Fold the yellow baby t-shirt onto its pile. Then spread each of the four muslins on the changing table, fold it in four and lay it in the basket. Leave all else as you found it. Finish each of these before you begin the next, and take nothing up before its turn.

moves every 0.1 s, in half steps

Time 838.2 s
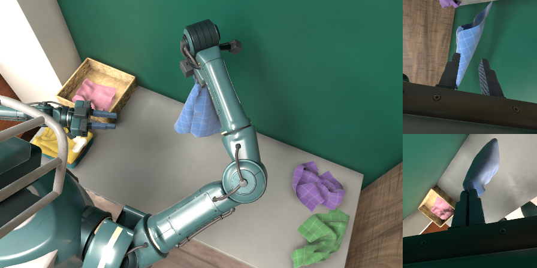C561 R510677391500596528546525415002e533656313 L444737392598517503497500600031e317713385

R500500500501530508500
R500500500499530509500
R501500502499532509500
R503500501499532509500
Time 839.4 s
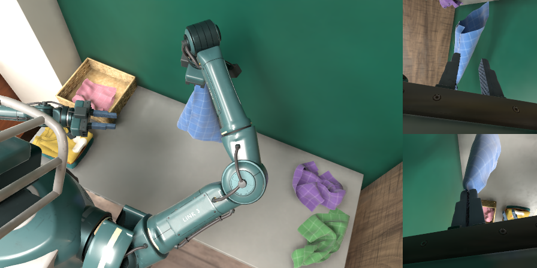C561 R510677391500596528474527407002e533655312 L444737392598517503497500600031e317713385

R502500499500520504500
hold
hold
hold
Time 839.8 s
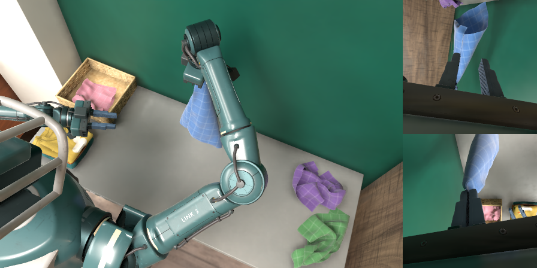C561 R511677391501596528465526410002e532654311 L444737392598517503497500600031e317713385

hold
hold
hold
hold
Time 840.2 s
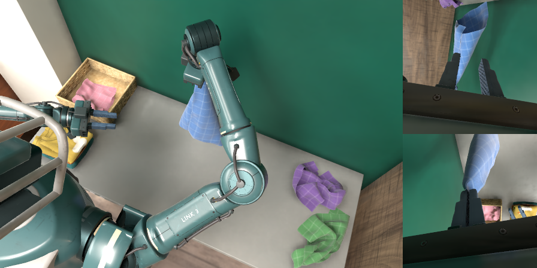C561 R511677391501596528465526410002e532654311 L444737392598517503497500600031e317713385

hold
hold
hold
hold
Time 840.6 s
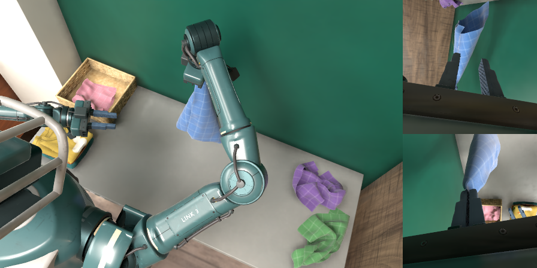C561 R511677391501596528465526410002e532654311 L444737392598517503497500600031e317713385

hold
hold
hold
hold
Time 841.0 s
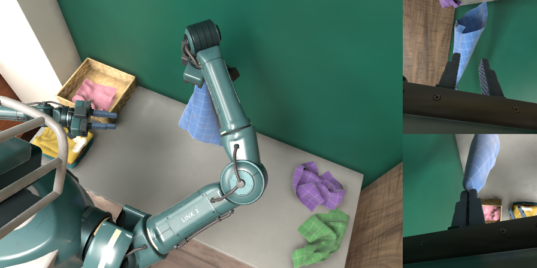C561 R511677391501596528465526410002e532654311 L444737392598517503497500600031e317713385

hold
hold
hold
hold
